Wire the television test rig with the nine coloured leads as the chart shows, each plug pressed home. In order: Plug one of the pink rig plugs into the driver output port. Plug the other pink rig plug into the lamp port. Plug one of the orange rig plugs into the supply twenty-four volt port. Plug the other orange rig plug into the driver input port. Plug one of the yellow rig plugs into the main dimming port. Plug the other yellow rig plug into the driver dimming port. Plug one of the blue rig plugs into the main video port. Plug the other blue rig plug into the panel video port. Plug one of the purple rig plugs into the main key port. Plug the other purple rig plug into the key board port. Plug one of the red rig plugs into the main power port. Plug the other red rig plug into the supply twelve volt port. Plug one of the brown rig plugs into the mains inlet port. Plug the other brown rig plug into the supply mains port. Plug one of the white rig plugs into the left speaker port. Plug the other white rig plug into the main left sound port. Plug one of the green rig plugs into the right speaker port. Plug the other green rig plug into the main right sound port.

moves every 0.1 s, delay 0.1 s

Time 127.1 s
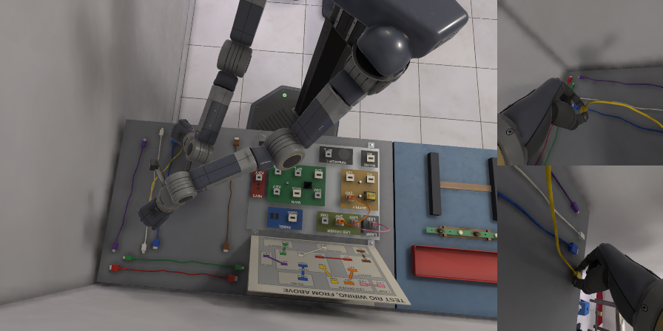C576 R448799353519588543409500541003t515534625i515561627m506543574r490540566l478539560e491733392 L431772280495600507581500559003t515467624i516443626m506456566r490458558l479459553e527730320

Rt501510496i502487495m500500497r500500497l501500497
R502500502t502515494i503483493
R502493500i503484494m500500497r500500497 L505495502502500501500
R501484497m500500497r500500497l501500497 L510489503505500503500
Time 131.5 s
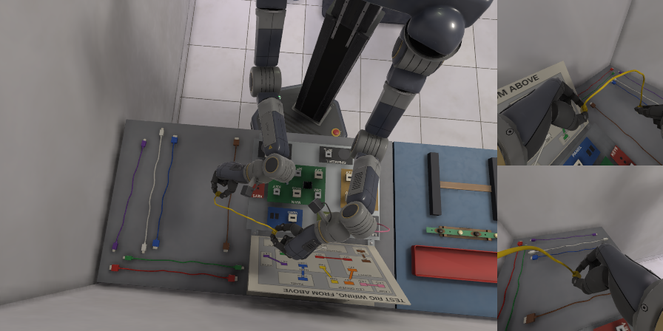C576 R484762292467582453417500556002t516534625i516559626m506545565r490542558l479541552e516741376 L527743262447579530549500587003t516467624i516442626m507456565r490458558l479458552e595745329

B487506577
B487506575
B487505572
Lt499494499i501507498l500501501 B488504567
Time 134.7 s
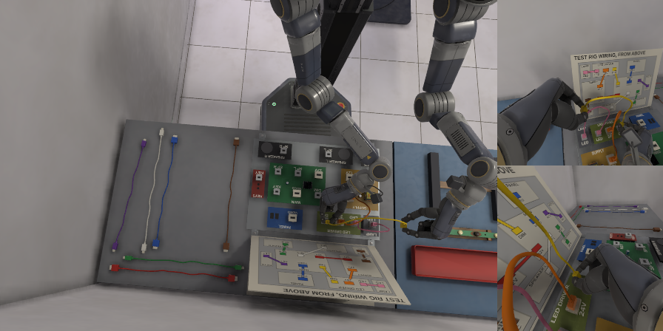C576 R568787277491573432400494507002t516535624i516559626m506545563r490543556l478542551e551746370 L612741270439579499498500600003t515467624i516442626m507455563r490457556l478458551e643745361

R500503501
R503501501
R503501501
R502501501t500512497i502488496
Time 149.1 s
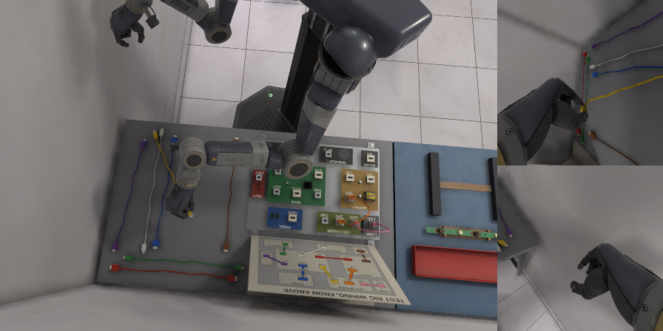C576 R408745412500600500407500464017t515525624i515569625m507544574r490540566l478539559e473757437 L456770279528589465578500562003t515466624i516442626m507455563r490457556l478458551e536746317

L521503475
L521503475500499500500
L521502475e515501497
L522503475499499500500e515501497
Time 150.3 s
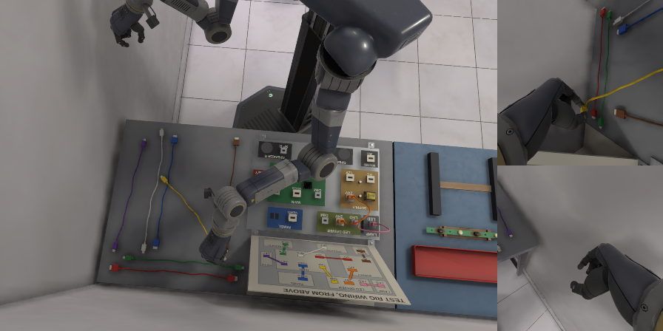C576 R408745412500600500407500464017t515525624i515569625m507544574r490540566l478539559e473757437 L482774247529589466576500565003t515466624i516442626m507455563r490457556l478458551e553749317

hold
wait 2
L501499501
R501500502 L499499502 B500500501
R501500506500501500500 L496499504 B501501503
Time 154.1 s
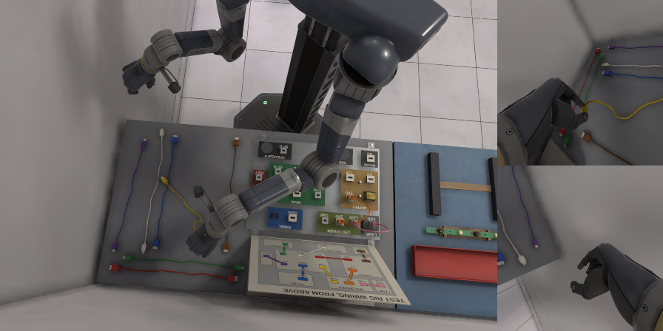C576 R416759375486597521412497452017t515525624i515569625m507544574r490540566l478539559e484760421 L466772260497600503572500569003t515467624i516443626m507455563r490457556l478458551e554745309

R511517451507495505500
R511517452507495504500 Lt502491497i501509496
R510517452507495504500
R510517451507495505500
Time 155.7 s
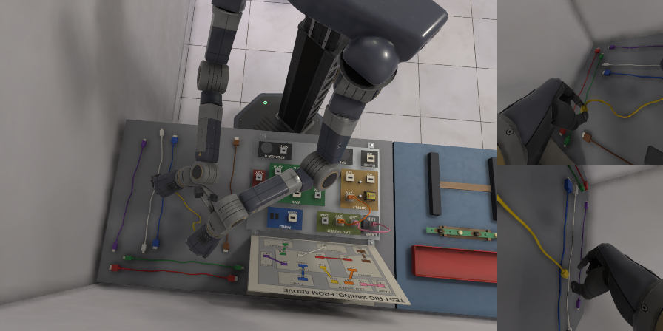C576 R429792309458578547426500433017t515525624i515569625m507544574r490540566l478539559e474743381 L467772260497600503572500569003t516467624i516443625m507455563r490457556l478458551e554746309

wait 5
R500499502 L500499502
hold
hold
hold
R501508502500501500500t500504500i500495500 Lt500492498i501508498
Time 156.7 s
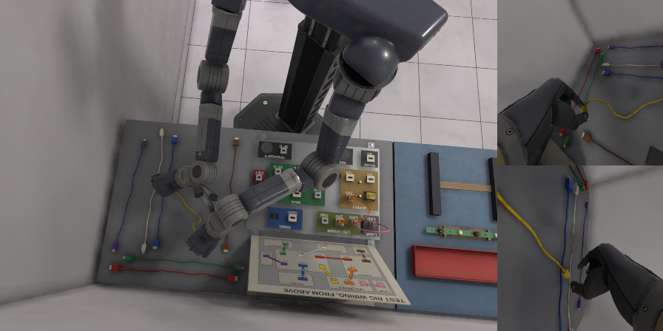C576 R429792309458578547426500433017t515525624i515569625m507544574r490540566l478539559e474743382 L467772260497600503572500569003t516467624i516443625m507455563r490457556l478458551e554746309

R502516502500502500500
R502516501500502500500i500495500 Lt500493498i501508498l500500501
R501512501t500503500i501495500 Lm500501501
R500506501500501500500t500503500i501495500 Lr500500501
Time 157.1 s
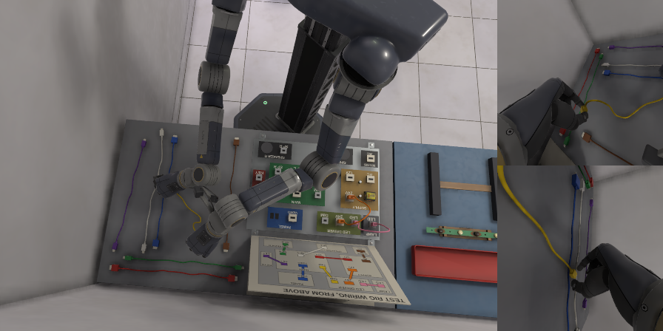C576 R430797309459578548424500434011t515528624i515565625m507544574r490540566l478539559e475742380 L467772260497600503572500569003t515467624i516442626m507455563r490457556l478458551e554746309

Rt500503500i501495500 L500499501
Rt500504500i500495500 Li501507498m500500501
R500500502t500504500i500495500
Rt500504500i500499500
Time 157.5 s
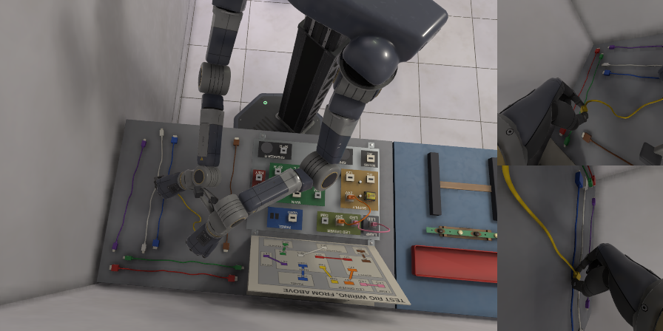C576 R430799309459578548424500435005t515531624i516559626m506544574r490540566l478539559e475741379 L467772260497600503572500569003t515467624i516442626m507456564r490457557l478458552e554746309

R500498502t500501500i500496499
R502492500t500507498i501491497m500500499r500500499
R503484497t501512496i502485495m500500497r500500497l501500497 L500498502
R506472494499500500500t501511497i502488496 L500493502502499502500
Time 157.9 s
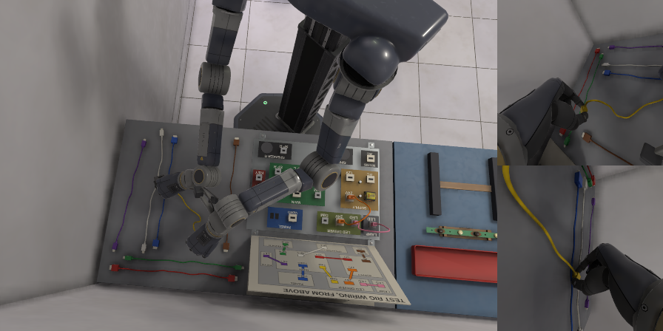C576 R430798309459577548424501435004t515532625i516558626m506544574r490540566l478539559e475742379 L467772260497600503572500569003t515467624i516442626m507455564r490457557l478458552e554746309

R507465493498502500500t501507498i501492497m500500497r500500497 L499485502504499504500
R505469495495505501500i501492498m500500497r500500497l500500498 L499474503507499507500
R503478498492507501500m500500497r500500497l500500498 L498465504510498510500
R500485501489510501500m500500497r500500497l500501498 L497460504511497512500e499492490
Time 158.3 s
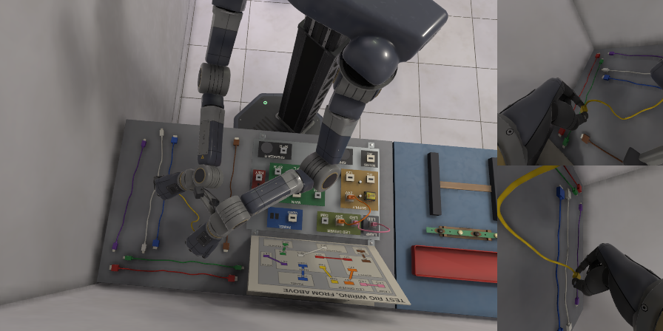C576 R432785306461579546422497438003t515532624i516557626m507544570r490540562l479540556e475740378 L466766261491599510571500570003t515467624i516442626m507455564r490457557l478458552e554745308

R498489502488512501500m500500497l500501498 L497459505511497512500
R498491502487512501500m500500497r500501498 L497459504511498511500
R499491502487512501500 L497460505512498511500t501494499m500500501r500500501l501501501
R499492503488512501500 L497461505512498512500
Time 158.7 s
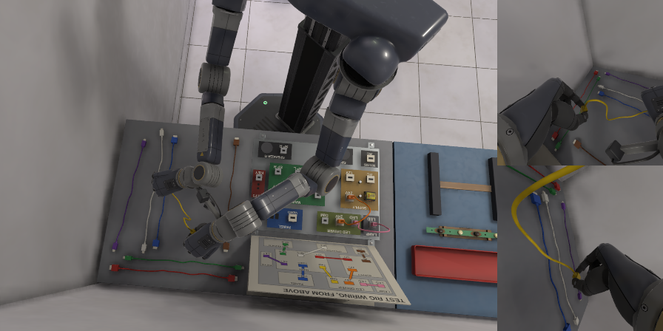C576 R432780305467587537413486453003t515532624i516557626m507544566r490540559l478541553e475741378 L464748263472593525568501573003t515467624i516442626m507455564r490457557l478458552e553741304

R499491503488512501500 L497464505510498511500
R499491503487512501500 L497472504508499508500
R499491503487512501500 L498482503505499505500
R499492503487512501500 L499491502503499503500
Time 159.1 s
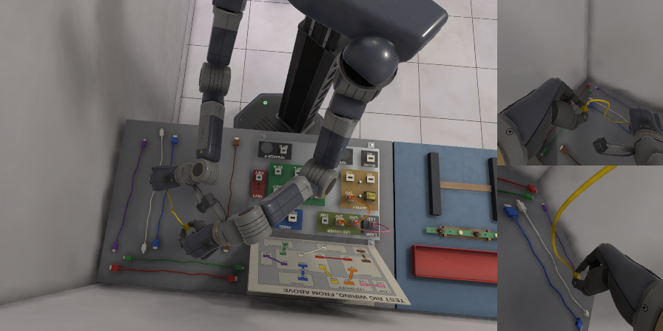C576 R432777306472592525406478474003t515532624i516557626m507544566r490541559l478541553e475741379 L462732264458582537566500575003t515467624i516442626m507455565r490457558l479459553e551739302

R499492503488511501500 L500497502
R499492503488511501500
R499491503487512501500
R499491503487512501500
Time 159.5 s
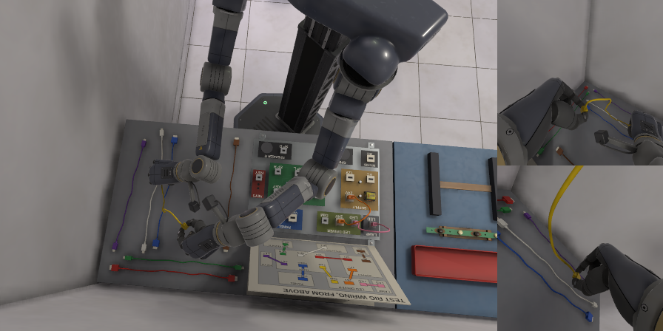C576 R432774306474596512404474495003t515532624i516557626m507544566r490541559l478541553e476742380 L461730265455580539566500575003t516467624i516442626m507455565r490457558l479459553e550738302

R499492503488512501500
R499492502488512501500
R499491502487512502500
R500491503487512502500
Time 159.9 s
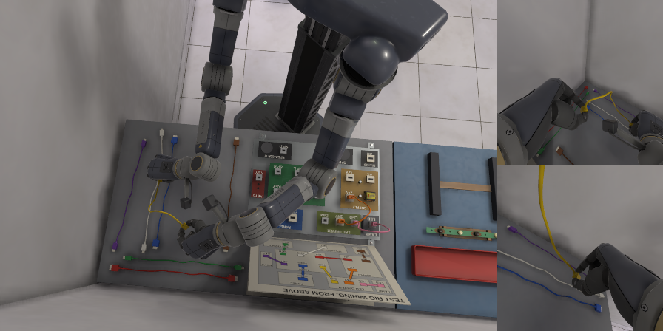C576 R431770306473596498405474519003t515532624i516557626m507544566r490541559l478541553e477742380 L462730265455580539566500575003t516467624i516442626m507455565r490457558l479459553e550738302

R500492503487512501500
R499492503487512501500
R499493503488512501500
R500493503488511501500
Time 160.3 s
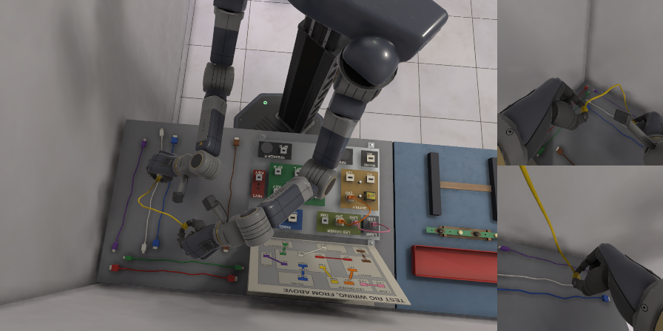C576 R431767306470594483411479541003t515532624i516557626m507544566r490541559l478541553e478743380 L462730265455580539566500575003t516467624i516442626m507455565r490457558l479459553e550738302

R500492502487511501500
R500492502487512501500
R500492503487512501500
R500493503487511501500
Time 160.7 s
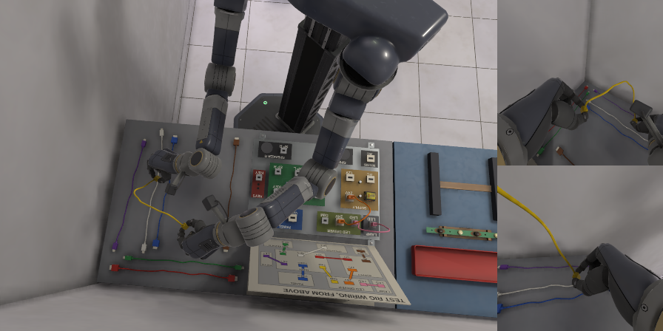C576 R430763306464589471421487559003t515532624i516557626m507544566r490541559l478541553e479743379 L462730265455580539566500575003t516467624i516442626m507455565r490457558l479459553e550738302

R500494502488511501500
R500494502491508500500
R500496502495505500500
R500498502498503500500
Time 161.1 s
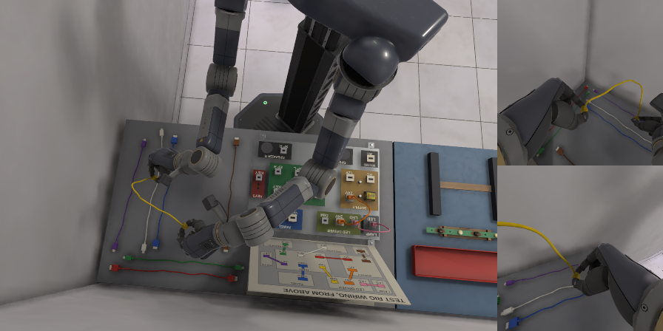C576 R430760306459583462431498572003t515532624i516557626m507544566r490541559l478541553e481743379 L462730265455580539566500575003t516467624i516442626m507455565r490457558l479459553e550738302

R500499501499501500500
hold
hold
B500500501
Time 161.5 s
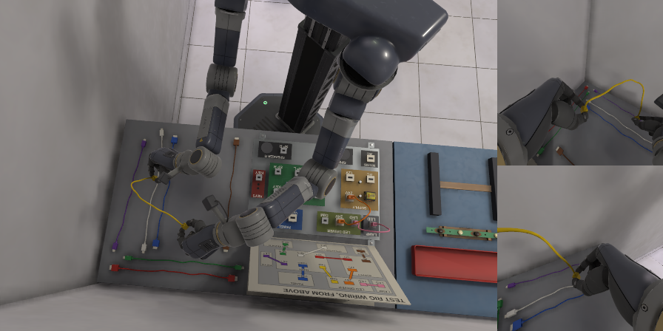C576 R430760306458582461433500574003t515532624i516557626m507544566r490541559l478541553e481743379 L462730265455580539566500575003t516467624i516442626m507455565r490457558l479459553e550738302

B498502506
B494504516
B490507528
L504498501 B487509539
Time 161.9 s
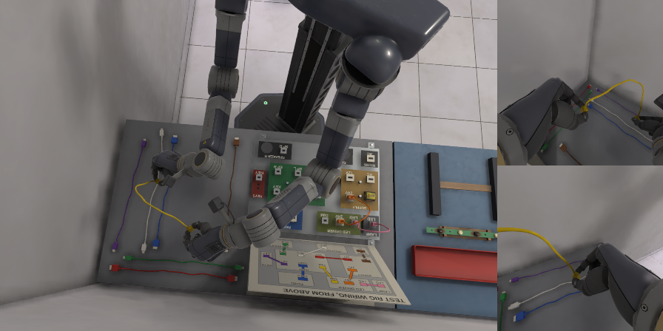C576 R435760302459582460430500572003t515532624i516557626m507544566r490541559l478541553e483743377 L467730262454580538563500578003t516467624i516442626m507455565r490457558l479459553e554738302

B484512548
B480514557
B477515564
B476516570
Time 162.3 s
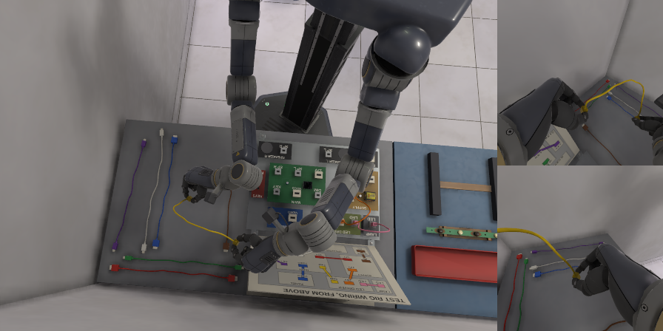C576 R462760288466582454420500560003t515532624i516557626m507544566r490541559l478541553e496743371 L501730254448580530550500587003t516467624i516442626m507455565r490457558l479459553e577739307

B475517574
B473517576
B473517576
B474517574
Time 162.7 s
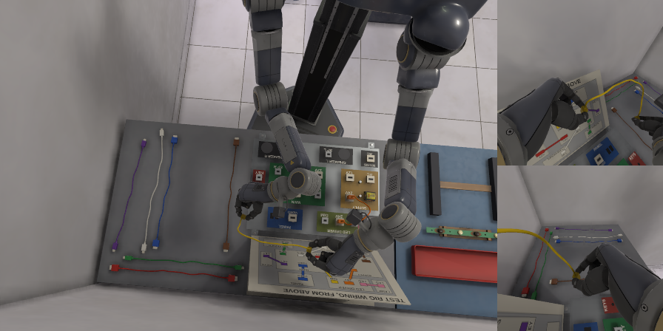C576 R504760276477582448408500540003t515532624i516557626m507544566r490541559l478541553e517743364 L550730252443580517529500596003t516467624i516442626m507455565r490457558l479459553e611739320

B475516571
B477515566
Lt500493498 B480514559
B483512550
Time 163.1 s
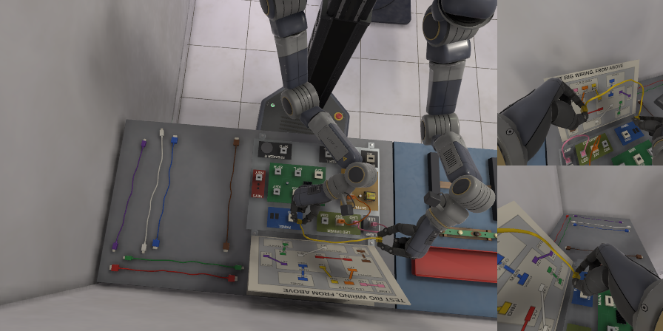C576 R545760274489582444402500519003t515532624i516557626m507544566r490541559l478541553e539743363 L595730260440580505508500600003t516467624i516442626m507455565r490457558l479459553e641738341

B486510541
B489507531
B493505520
B497502509
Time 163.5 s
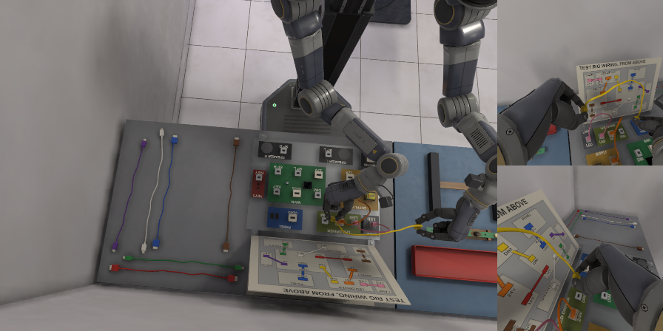C576 R566760277495582443400500508003t515532624i516557626m507544566r490541559l478541553e552743364 L618730269440580498496500600003t515467624i516442626m507455565r490457558l479459553e656738355

L498499500500500499500
L498500500
hold
hold
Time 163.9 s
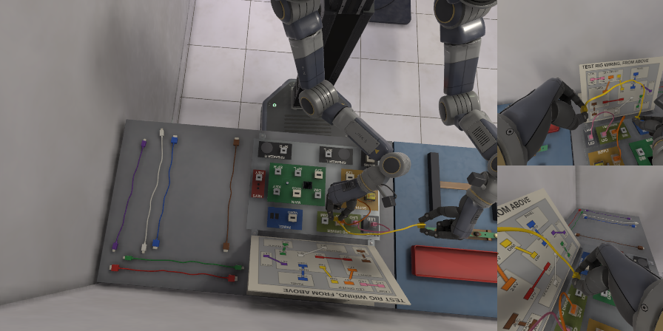C576 R567760277496582443400500507003t515532624i516557626m507544566r490541559l478541553e554743365 L619730269441581497495500600003t515467624i516442626m507455565r490457558l479459553e657738357

hold
hold
hold
hold
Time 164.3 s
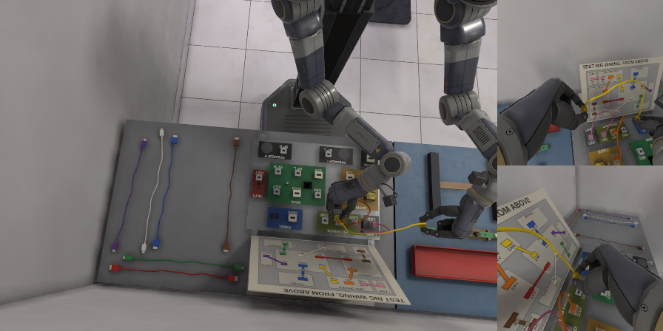C576 R568760277496582443400500507003t515532624i516557626m507544566r490541559l478541553e554743365 L619730269441581497495500600003t515467624i516442626m507455565r490457558l479459553e657738357

R499508502498500501500t501508498i502490496r500501499 L493503498t500492497i501509497
R499519503495500503500t501509498i502489496m500501499l500501499 L487508494t501491497m500500499r499500499l500499499
R498532503492500505500m500501498r499501498l500501498 L479515489i502510497m500500498r499500498
R497541504491499505500 L473518485
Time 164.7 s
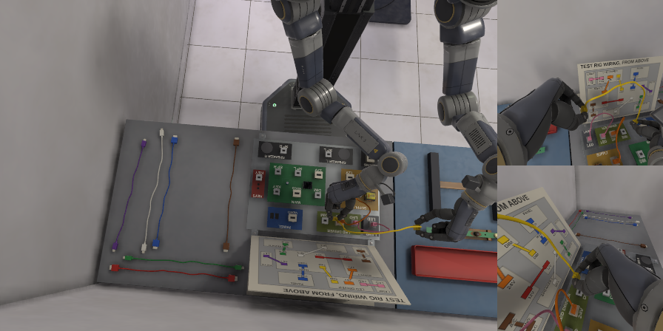C576 R568766277493579439400497507004t515532625i516556626m507545565r490542558l478541553e553744367 L616733267441581497495500600003t515467624i516442626m507455565r490458558l479459552e656739357

R497541503493499503500t501510497m500500498r500501498 L476516487t501490497
R499536502496500502500t501511497r500501499 L484510492t501488496i502512495r500499499
R500526502i502489496 L492504497t501490497i501510496l500500499
R500515502t502513496i502487495 Lt501491498i501509497
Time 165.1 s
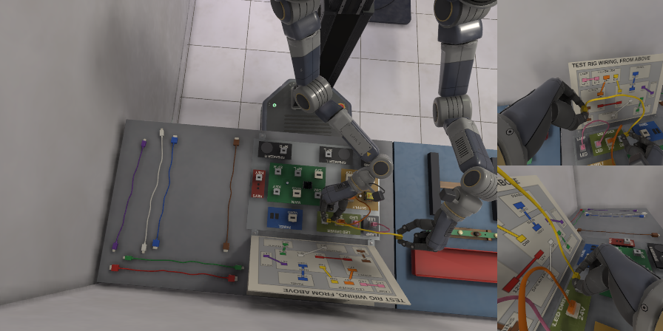C576 R567783278490573432401493507003t515532624i516556626m507545563r490543556l478542551e551748371 L607739261441581498495500600002t515466624i516443626m507455563r490457556l478458551e652738355

R500506502t502511497i502489496
R499502502t501510497i501490496
hold
L499500501
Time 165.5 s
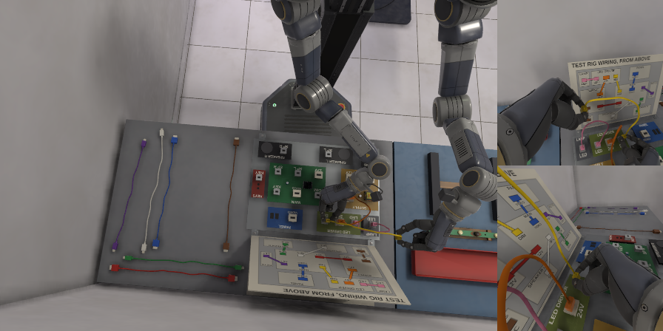C576 R567786278490573432400493507003t515532624i516556626m507545563r490543556l478542551e551748371 L607739261441581497495500600002t515466624i516442626m507455563r490457556l478458551e652738355

hold
R498501500500500499500
R497503500
R498505501501499499500
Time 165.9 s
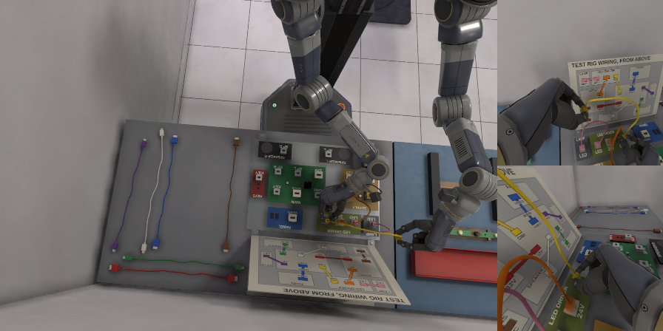C576 R567787278491573432400494507003t514532624i516556625m507545563r490543556l478542551e551748371 L607740261441581497495500600002t515466624i516442626m507455563r490457556l478458551e652739355

R499504501
R501502501
R502501501
R502502501t502510498
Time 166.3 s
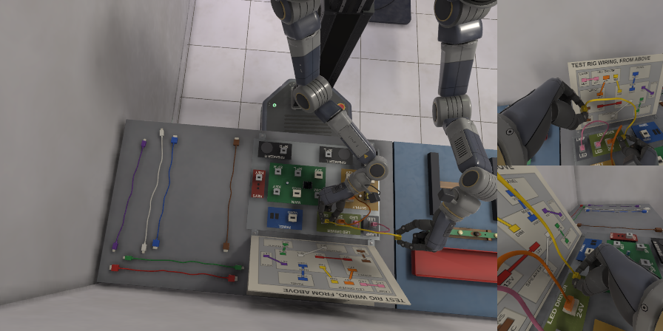C576 R567788278492574433400494506003t514532624i516556625m507545563r490543556l478542551e551748371 L607739261441581497495500600002t515466624i516442626m507455563r490457556l478458551e652739355

R501502501
R498502501t503512497i502489496
R496502501t503515495i502487495
Rt503517495i503485495
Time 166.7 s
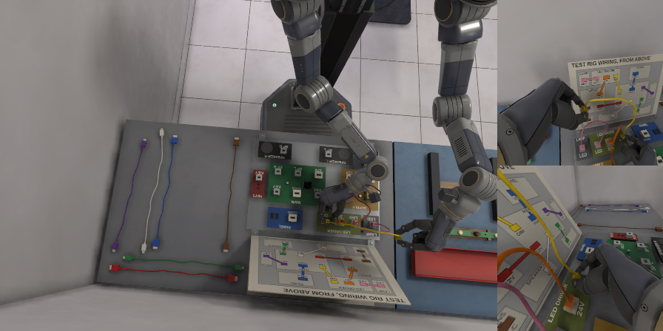C576 R567788277492573433400494506004t515531625i516555625m507545563r490543556l478542551e551748371 L607739261441581497495500600002t515466624i516442626m507455563r490457556l478458551e652739355

R499503502t502519494i503484494
Rt502520493i503481492
Rt502521493i502480491
hold
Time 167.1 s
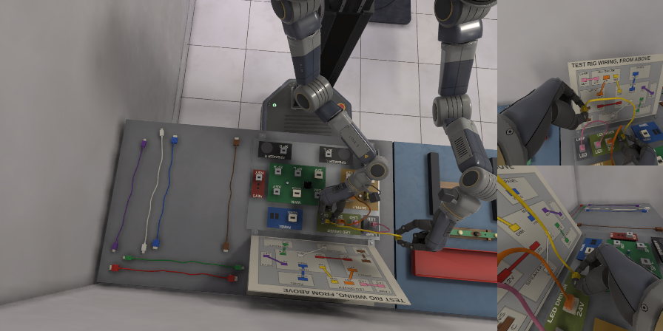C576 R567789278492573432400494506003t515532624i517555626m507545563r490543556l478542551e551748371 L607739261441581497495500600002t515466624i516442626m507455563r490457556l478458551e652739355

hold
R498501501
hold
Rt505520493i497480490
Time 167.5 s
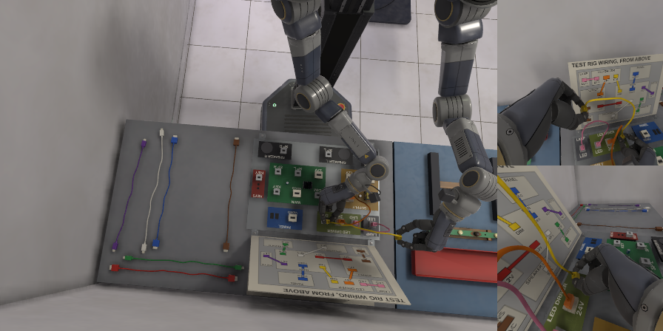C576 R567789278492573433400494506001t514533624i523555626m507545563r490543556l478542551e551748371 L607739261441581497495500600002t515466624i516442626m507455563r490457556l478458551e652739355

R497500501 L499499501
R497499501500501500500
R498499501t507520493i503481492
R499499501500500500500
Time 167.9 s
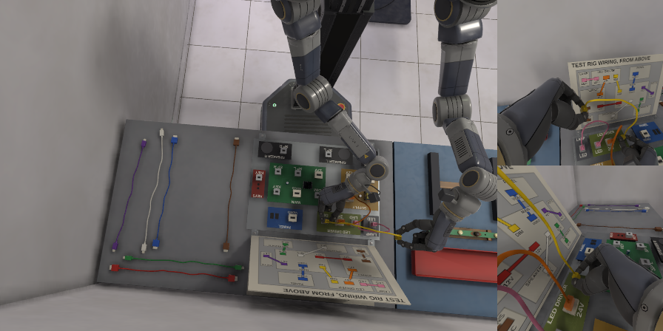C576 R567788278491573433400494507003t516532625i516555625m507545563r490543556l478542551e551748371 L607739261441581497495500600002t515466624i516442626m507455563r490457556l478458551e652739355

Rt503515495i502487495
Rt500510497i501492497
hold
R499501501
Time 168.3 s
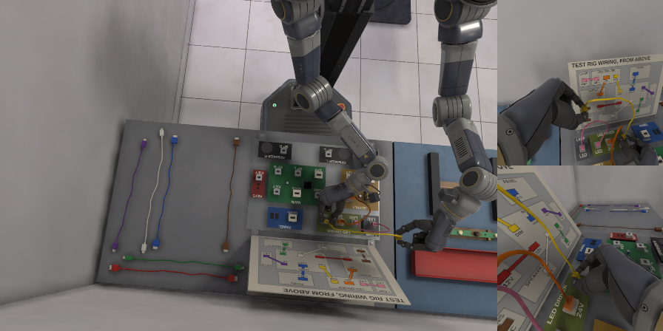C576 R567788278491573433400494506003t518533624i516557626m507545563r490543556l478542551e551748371 L607739261441581497495500600002t515466624i516442626m507455563r490457556l478458551e652739355

Ri502490497
R499501501 Lt502491497m500499499
Rt499509498
Ri502488496
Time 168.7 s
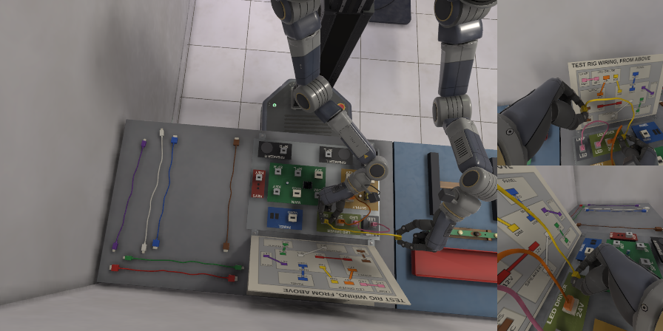C576 R567789278491573433400494506003t518533624i516557626m507545563r490543556l478542551e551748371 L607739261441581497495500600003t515466624i516442626m507455563r490457556l478458551e652739355

Rt499512497i502486495
Rt499514495i502485494
Rt499517494i502483493
R499500501503499500500t499519493i503480491
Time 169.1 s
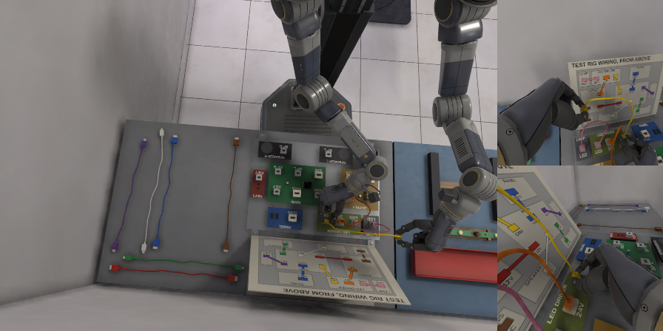C576 R567789278491573433400494506003t518533625i516556626m507545563r490543556l478542551e551748371 L607739261441581497495500600003t516466624i516442626m507454562r490457556l478458551e652739355

R500499501508498501500t500520493
R500499501512497502500i503480491
R499499501512496502500t501518494i498481492
R499499501512496502500t504516495i499484493
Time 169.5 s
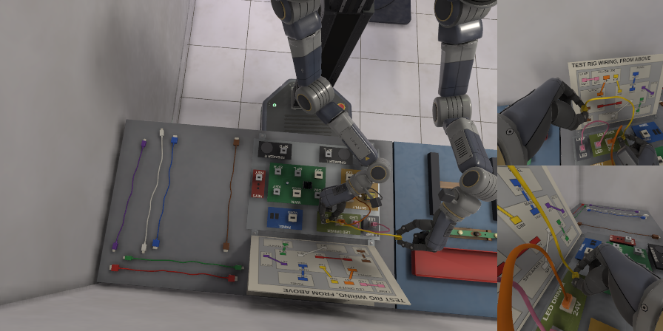C576 R567788278492581442400492502002t514533624i517556625m507545563r490543556l478542551e552747370 L607739261441581497495500600003t516466624i516442626m507454562r490457556l478458551e652739355

R499500502513496502500t505518494i503482493
R500500502510497501500t504521493i503480491
hold
Rt502520493
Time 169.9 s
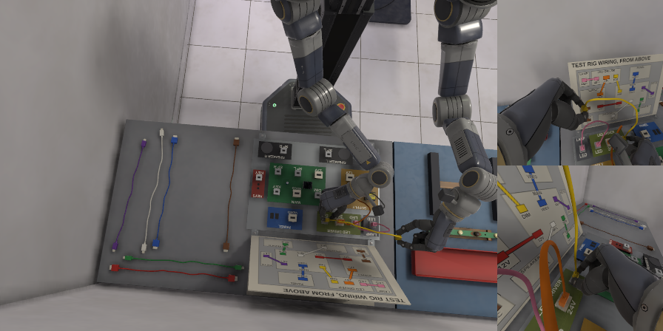C576 R567788278493589455401489495003t517533624i516556626m507545563r490543556l478542551e553744367 L607739261441581497495500600003t516466624i516442626m507454562r490457556l478458551e652739355

Rt501520493
hold
R499500501
R499498501
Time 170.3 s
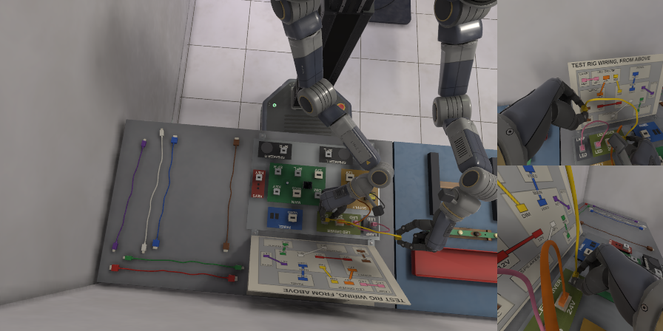C576 R567788278493589455401489495003t517533624i516556625m507545563r490543556l478542551e553744367 L607739261441581497495500600003t516466624i516442626m507454562r490457556l478458551e652739355

R499496501t501519493i504481492
R499494501
Rt500513496i501486495
Rt502508498i497491496
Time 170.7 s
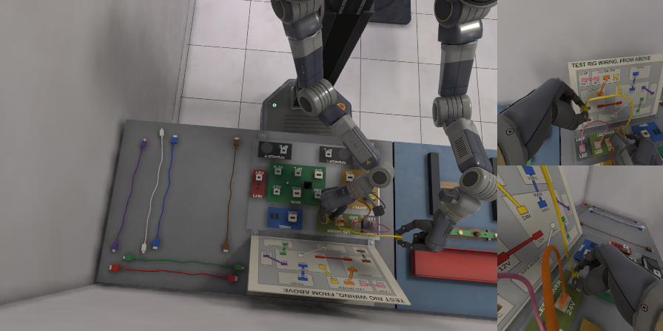C576 R567787278493589455401489495002t514534624i522556626m507545563r490543556l478542551e553744367 L607739261441581497495500600003t516466624i516442626m507454562r490457556l478458551e652739355

Ri497490496
Rt504508498i501490497
Ri501491497
R499499501498501499500
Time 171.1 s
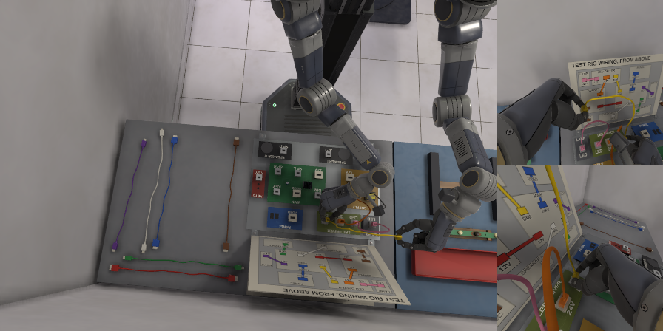C576 R567787278493589455401489495003t516532625i516557626m507545563r490543556l478542551e553744367 L607739261441581497495500600003t516466624i516442626m507454562r490457556l478458551e652739355

R499500502495502499500
R499501502493503499500
R499502502492504498500t500509498
R499502503492504498500
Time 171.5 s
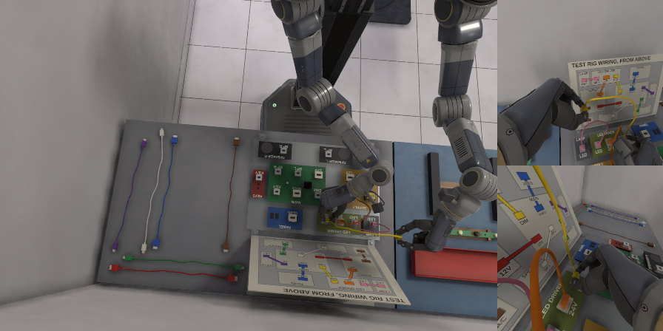C576 R567787278492585448400491500003t517532625i516557626m507545563r490543556l478542551e553745368 L607739261441581497495500600003t516466624i516442626m507454562r490457556l478458551e652739355

R499501503491504498500
R499501502493503499500
R499502501
R500502501
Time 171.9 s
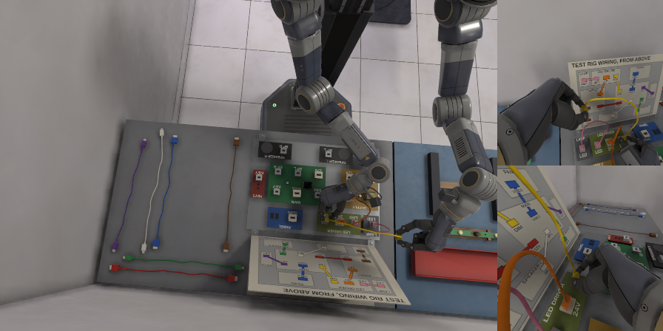C576 R567788279491579440400493505004t516532625i516556626m507545563r490543556l478542551e552747370 L607739261441581497495500600003t516466624i516442626m507454562r490457556l478458551e652739355

R501502501
R502501501
R502501501
R500501501t500511496i502489496
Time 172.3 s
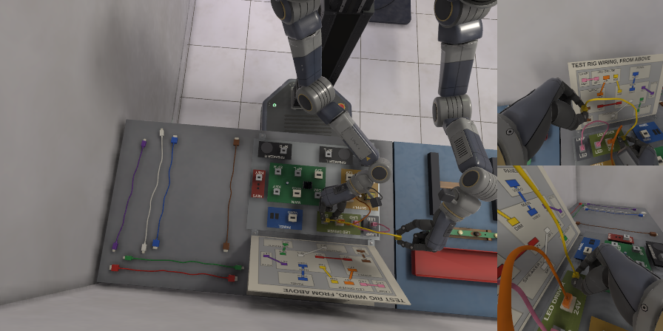C576 R568789278491579440400493506004t516532625i516556626m507545563r490543556l478542551e553746370 L607739261441581497495500600003t516466624i516442626m507454562r490457556l478458551e652739355

R497502501t500513496i502487496
R496502501t501515495i503485494
Rt501517495i503484494
R499502501t501518494i503482492
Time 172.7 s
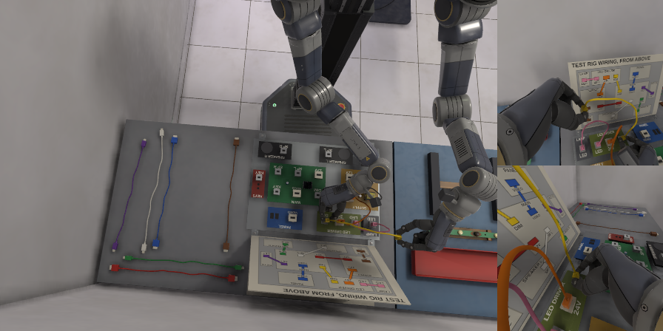C576 R567789278491579440400493505003t516532624i517556626m507545563r490543556l478542551e552746370 L607739261441581497495500600003t516466624i516442626m507454562r490457556l478458551e652739355

Rt502519493i502482492
hold
hold
R498499501
